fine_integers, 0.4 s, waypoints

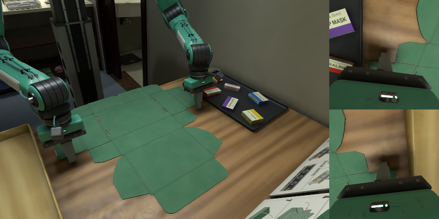R 600 -251 777, 17 -2 -99, -2 -100 1, 0. L 610 249 779, 17 -1 -98, -2 -100 0, 0. Base. Camera 1086 -279 1279, -64 48 -61, 58 81 4
59953,-25107,77720,31150,-254,2676,0,61027,24939,77876,31231,-336,2727,0,0,0,0

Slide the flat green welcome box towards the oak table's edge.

60564,-24835,76573,31165,-254,2689,0,61293,25171,76726,31231,-329,2720,0,16,-11,2
